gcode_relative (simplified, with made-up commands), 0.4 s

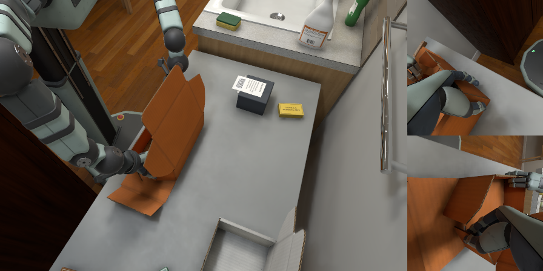R 400 -426 45, 48 -23 -85, -1 96 -27, 0, tips 13 33 104, 17 43 105, 4 44 105, -10 42 102. L 377 -150 32, 2 19 -98, 46 87 18, 19, tips 9 -31 105, 23 -76 104, 3 -47 96, -10 -43 93. Base. Camera 593 -722 773, -7 53 -84, 99 13 0

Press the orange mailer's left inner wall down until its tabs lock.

T2 G91 G1 X-0.8 Y-0.1 Z-7.2 A0.0 B0.0 C0.0 S3.1
